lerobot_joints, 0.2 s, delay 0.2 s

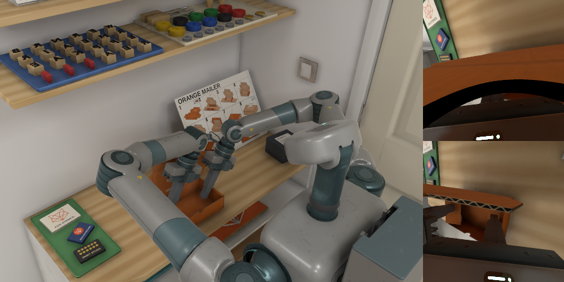R joints 93 48 -102 112 -78 53 -120, 565 -126 38, 3 49 -87, -3 -87 -49, 0. L joints 100 5 -106 90 97 -100 82, 570 28 69, 1 42 -91, -3 -91 -42, 0. Torso joints 581. Base. Camera -249 641 1055, 59 -57 -57, -69 -72 2
{"right_j1.pos": 92.9, "right_j2.pos": 47.7, "right_j3.pos": -102.4, "right_j4.pos": 111.6, "right_j5.pos": -78.2, "right_j6.pos": 52.9, "right_j7.pos": -119.9, "right_grip.pos": 0, "left_j1.pos": 100.2, "left_j2.pos": 4.6, "left_j3.pos": -105.5, "left_j4.pos": 90.3, "left_j5.pos": 96.8, "left_j6.pos": -99.8, "left_j7.pos": 81.6, "left_grip.pos": 0, "t1.pos": 581.0, "forward.pos": 0.0, "left.pos": 0.0, "turn_left.pos": 0.0}

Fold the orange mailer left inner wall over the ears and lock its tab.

{"right_j1.pos": 91.5, "right_j2.pos": 47.7, "right_j3.pos": -102.7, "right_j4.pos": 110.8, "right_j5.pos": -78.1, "right_j6.pos": 52.0, "right_j7.pos": -121.3, "right_grip.pos": 0, "left_j1.pos": 98.6, "left_j2.pos": 9.5, "left_j3.pos": -103.7, "left_j4.pos": 94.1, "left_j5.pos": 95.7, "left_j6.pos": -90.3, "left_j7.pos": 81.4, "left_grip.pos": 0, "t1.pos": 579.0, "forward.pos": -0.1, "left.pos": 0.1, "turn_left.pos": 0.0}
